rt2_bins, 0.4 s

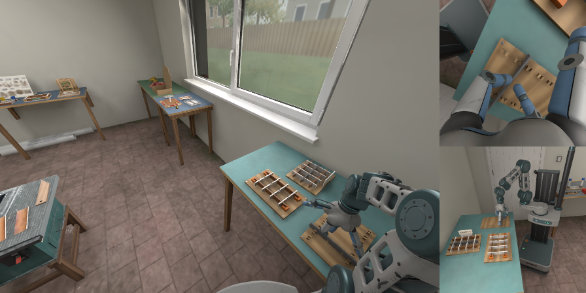R 293 -320 77, 1 0 -100, 28 -96 1, 10, tips 0 -15 157, 124 0 138, 0 15 157, -125 0 138. Base. Camera 27 153 712, 81 -9 -57, -11 -99 0

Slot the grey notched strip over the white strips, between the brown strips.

0 102 110 120 130 129 158 239 128 128 128 128 128 128 128 128 128 128 128 128 128 128 128
